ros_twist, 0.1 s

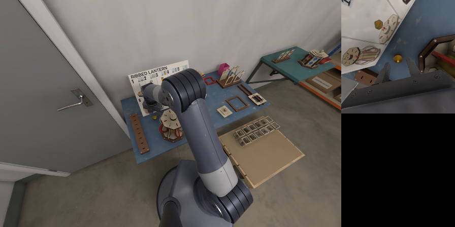R 375 435 63, 0 -1 -100, 10 -100 1, 46. Base. Camera 7 180 716, 52 19 -83, 35 -94 0

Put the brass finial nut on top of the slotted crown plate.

twist: {linear: {x: -0.006, y: 0.005, z: -0.018}, angular: {x: -0.01, y: 0.00, z: 0.78}}
gripper: {position: 0.046}
cmd_vel: {linear: {x: 0.000, y: 0.000}, angular: {z: 0.00}}
